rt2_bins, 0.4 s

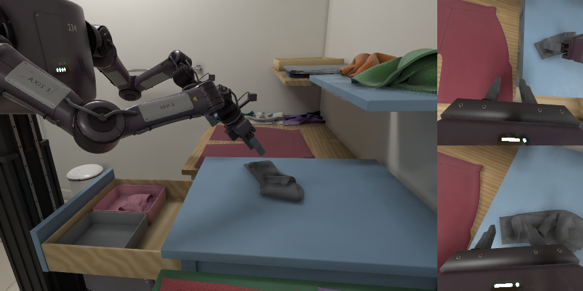R 619 157 212, 54 21 -82, 44 -90 6, 64. L 458 316 259, 54 -12 -83, 0 -99 14, 40. Base. Camera 620 -658 510, -14 93 -33, 99 14 -4

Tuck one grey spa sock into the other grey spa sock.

0 129 126 100 128 128 128 106 128 128 128 128 128 128 163 128 128 128
